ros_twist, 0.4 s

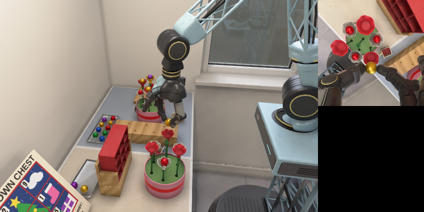R 544 134 282, 2 -3 -100, 76 -65 3, 22, tips 0 -24 176, 30 106 171, 0 22 179, -30 106 171. Base. Camera 473 820 786, 13 -83 -54, -99 -16 0

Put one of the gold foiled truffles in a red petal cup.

twist: {linear: {x: 0.000, y: -0.001, z: -0.094}, angular: {x: 0.02, y: 0.01, z: 0.00}}
gripper: {position: 0.008}
thumb: {thumb_x: 0.000, thumb_y: -0.006, thumb_z: 0.000}
index: {index_x: 0.000, index_y: 0.010, index_z: -0.007}
middle: {middle_x: 0.000, middle_y: 0.008, middle_z: 0.003}
ring: {ring_x: 0.000, ring_y: 0.012, ring_z: -0.007}
cmd_vel: {linear: {x: 0.000, y: 0.000}, angular: {z: 0.000}}
